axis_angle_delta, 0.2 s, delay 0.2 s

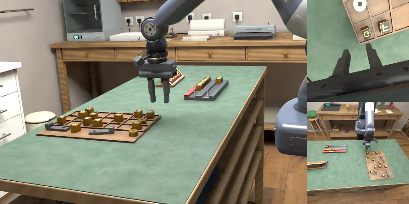R 544 32 927, -1 -1 -100, 100 5 -1, 36. Base. Camera 13 1096 1243, 45 -86 -26, -89 -45 -6

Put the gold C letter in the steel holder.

position: 1.2 10.5 -0.3; rotation: 0.66 0.16 -0.73 0.7
base: 0.0 0.0 0.0
